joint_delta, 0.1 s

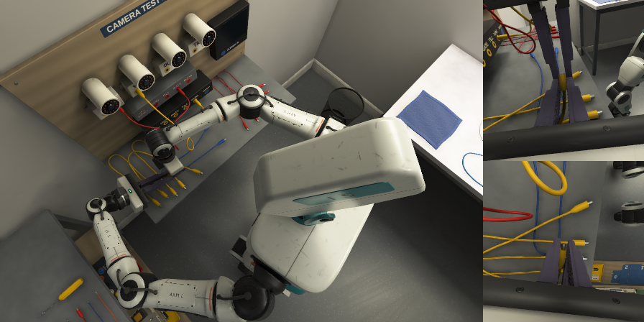R joints 89 -4 -90 63 89 -90 -6, 496 65 79, 0 0 -100, -95 30 0, 13. L joints 69 35 -83 55 -33 82 -102, 506 97 75, -28 -88 -39, -95 30 0, 13. Torso joints 342. Base. Camera 149 198 1038, 16 -30 -94, -82 -57 4

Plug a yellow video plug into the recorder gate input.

R500500500500500500500513 L500501500501500499500488 B500500500
